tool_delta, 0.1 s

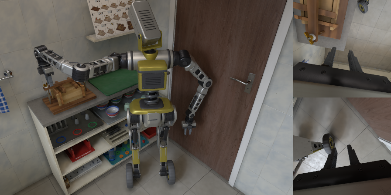R 345 1278 1396, 0 100 0, 100 0 10, 30. L -603 674 1195, 0 100 0, 64 0 -77, 35. Base. Camera 1743, 0 55 84, 100 0 0

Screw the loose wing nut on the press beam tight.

L500502499500500500500 B500500500
